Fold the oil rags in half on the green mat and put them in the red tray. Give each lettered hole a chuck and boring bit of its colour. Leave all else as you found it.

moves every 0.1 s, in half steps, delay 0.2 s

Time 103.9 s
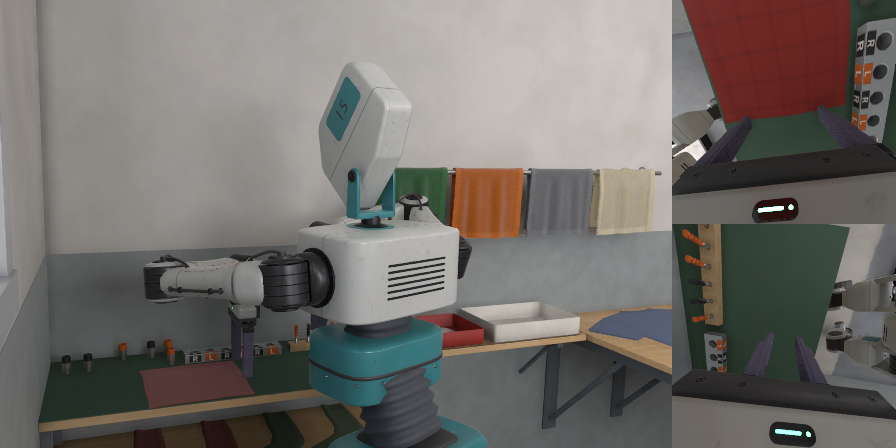C508 R490627652498600506535507407040e555547686 L440647642500600500464500593122e410575574

R469508497498500499500 L453492482500500500471
R464510495498500499500 L442492478
R457512494498500499500 L433494474500500500488
R451514494498500499500 L429494473
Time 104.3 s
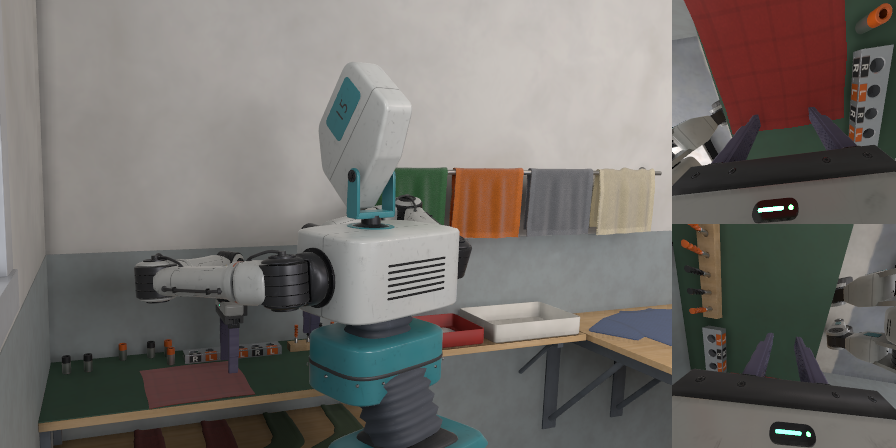C508 R485628651498600505535505407040e551548685 L433645639500600500464500593091e407574568

R447514493498500499500 L427494472498500499487
R445514492497500501500 L429496473
R445516492497500501500 L433498474500500500492
R447518493 L440500477
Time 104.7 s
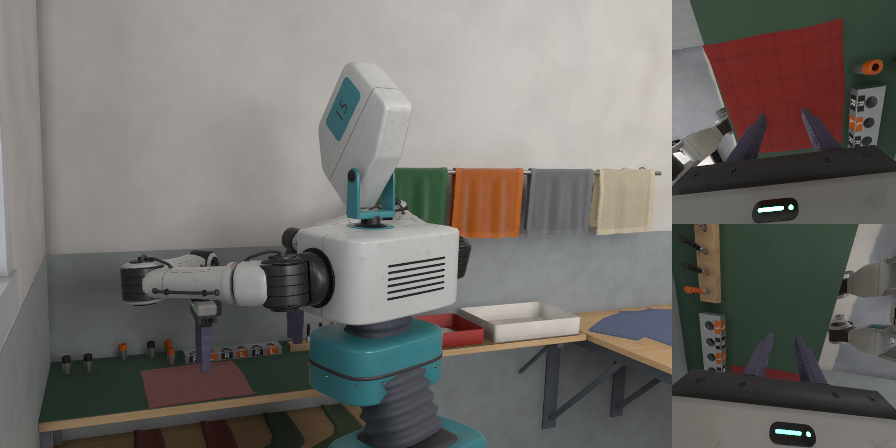C508 R473631649499600503535503407040e541550683 L416644632501600500464500593066e403573559

R450518491 L448500480500500500495
R452520490500500500500 L456502481
R450522490498500499500 L460504482499500502496
R451524488 L462506483
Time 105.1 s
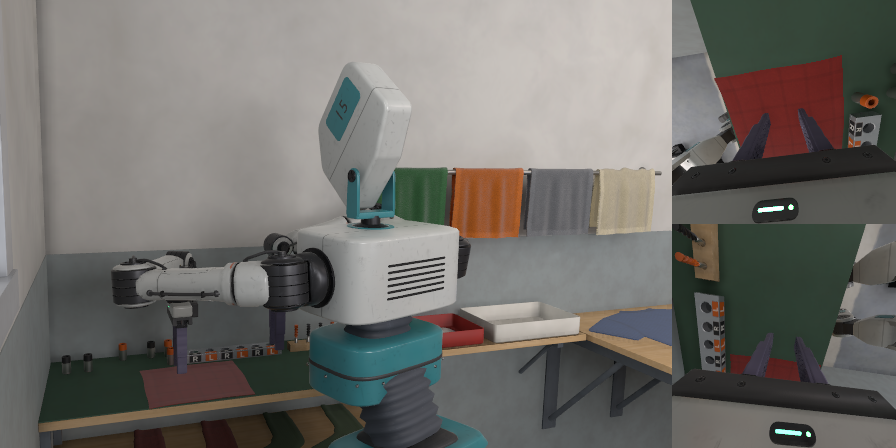C508 R462635647500600502535502406040e530554679 L403644627501600500464500593053e401572552

R452524490499500502500 L465508485500500500497
R455524489 L469508486
R457522490 L472508489500500500497
R459522491 L474508490
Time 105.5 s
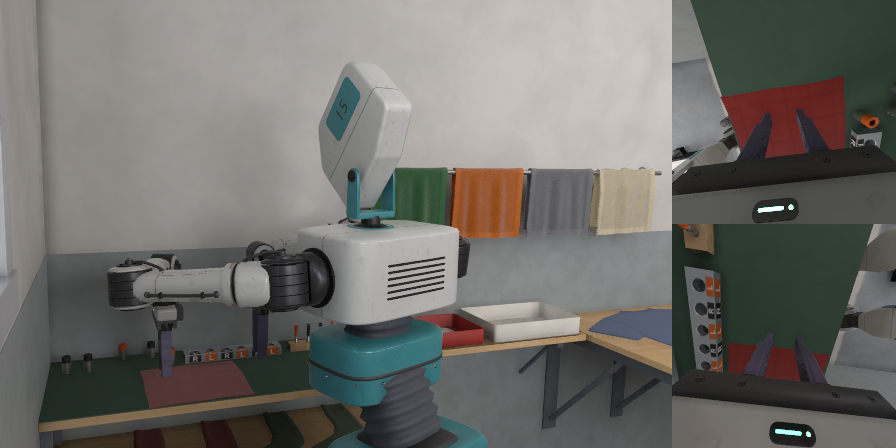C508 R451641645500600500535500406040e521559673 L395645623501600500464500593046e400573549

R461522491 L476510489499498502497
R465520491 L480508490
R471518491 L486508492500500500500
R482510495 L491504496
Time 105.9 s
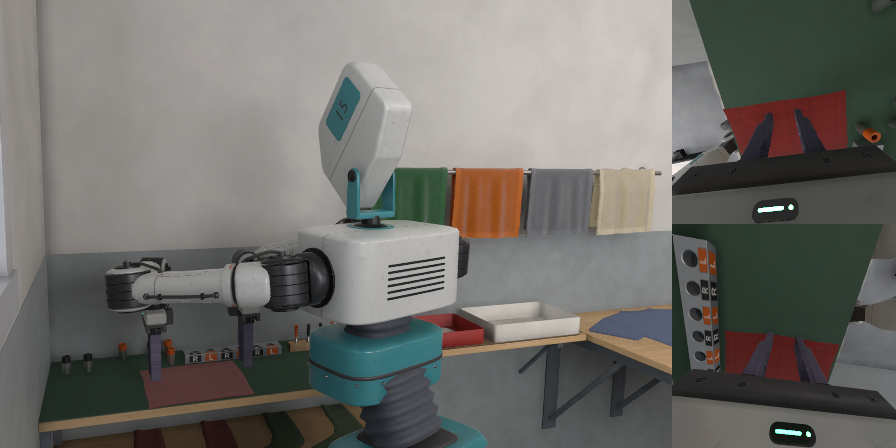C508 R442646642500600500535500406040e513563667 L390647621500600500464500593040e400573547

hold
hold
hold
R500504500498500499500 L501504503
